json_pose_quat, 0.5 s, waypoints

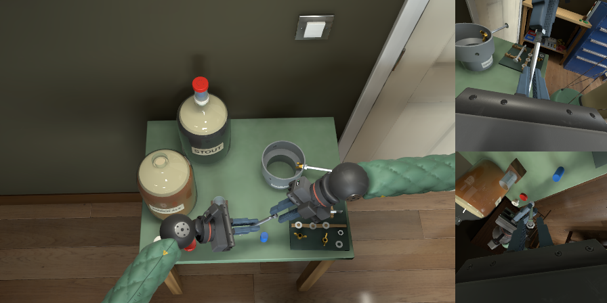R 635 176 200, 0 71 -71, -58 -57 -58, 22. L 635 239 141, 0 -94 -34, -100 0 0, 8. Base. Camera 299 372 1297, 44 -8 -90, -19 -98 0
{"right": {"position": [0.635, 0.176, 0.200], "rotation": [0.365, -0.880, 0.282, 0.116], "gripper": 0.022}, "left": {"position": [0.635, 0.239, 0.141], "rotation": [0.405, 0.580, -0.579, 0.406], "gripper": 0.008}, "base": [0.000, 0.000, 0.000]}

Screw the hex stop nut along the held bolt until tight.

{"right": {"position": [0.635, 0.177, 0.201], "rotation": [0.371, -0.897, -0.223, -0.090]}, "left": {"position": [0.636, 0.238, 0.141], "gripper": 0.000}}
